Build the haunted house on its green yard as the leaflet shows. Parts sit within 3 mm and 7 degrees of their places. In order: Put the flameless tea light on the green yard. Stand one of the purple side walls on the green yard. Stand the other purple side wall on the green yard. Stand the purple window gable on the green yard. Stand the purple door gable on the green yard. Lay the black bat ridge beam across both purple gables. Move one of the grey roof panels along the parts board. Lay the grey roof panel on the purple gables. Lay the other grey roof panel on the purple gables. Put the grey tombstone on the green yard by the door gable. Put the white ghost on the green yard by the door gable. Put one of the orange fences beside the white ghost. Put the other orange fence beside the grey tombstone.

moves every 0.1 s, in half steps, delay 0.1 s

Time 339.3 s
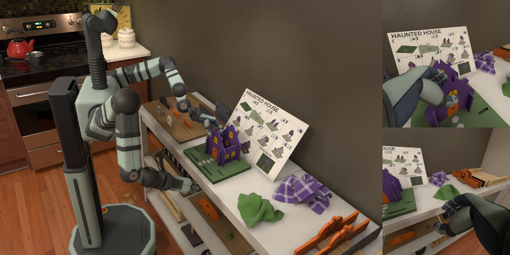C533 R507698468521571567595501469034t513516604i518562605m504563605r490564603e457608462 L540693548536571440413503451034t513484605i518437605m503437606r490433602e478637621

L485460535r500503500
L481464557
L474476584e473494581
L470488604e462504600
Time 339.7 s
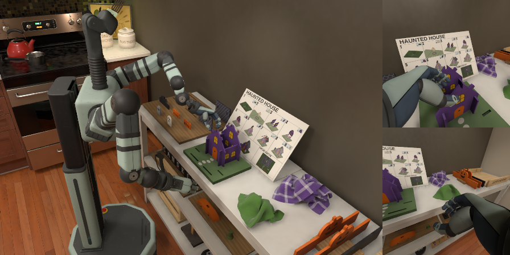C533 R507698468521571568595501469034t513516604i518562605m504563605r490564603e457608462 L538685555536571440413503451034t513484605i518437605m503437606r490436603e474632628

L465496618e449510611
L463498619501498502500e438514609
L461498619
L463498617
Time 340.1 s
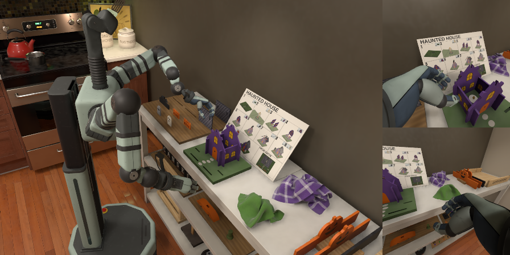C533 R507698468521571567595501469034t513516604i518562605m504563605r490564603e457608462 L531684578536571440413502450034t513484605i518437605m503437606r490437603e464634651

L461498619498498501500
L461498619
L460498620
L460500620
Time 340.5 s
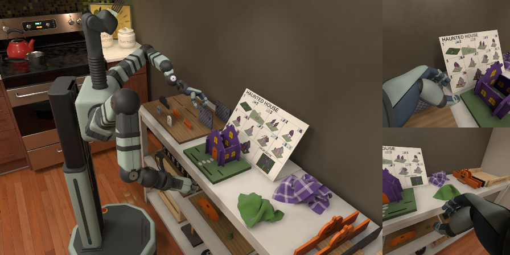C533 R507698468521571567595501469034t513516604i518562605m504563605r490564603e457608462 L522684602537571440414502449034t513484605i518437605m503437606r490437603e443639671

L457500617501498502500
L452496614
L442496608
L432496603
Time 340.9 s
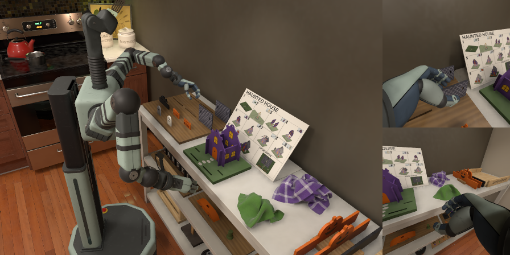C533 R507698468521571567595501469034t513516604i518562605m504563605r490564603e457608462 L511684629537571440414501449034t513484605i518437605m503437606r490437603e412653682

L424494599501498502500
L421494595
L422494591499498502500e410550482
L428494583e426534480
